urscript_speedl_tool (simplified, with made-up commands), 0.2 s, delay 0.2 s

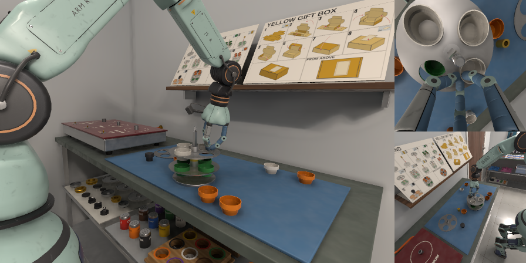R 47 169 709, -15 97 19, 50 -9 86, 2, tips 0 -7 146, 9 6 147, -8 4 146. Base. Camera 291, 0 17 99, 100 -2 0

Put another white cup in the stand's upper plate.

speedl(in_tool([0.002, 0.006, -0.038, 0.00, 0.00, 0.00]), a=5)
rq_move(213)
set_thumb([0.000, -0.028, 0.000])
set_index([0.020, 0.008, -0.001])
set_middle([-0.023, 0.015, 0.000])
set_base([0.000, 0.000, 0.00])
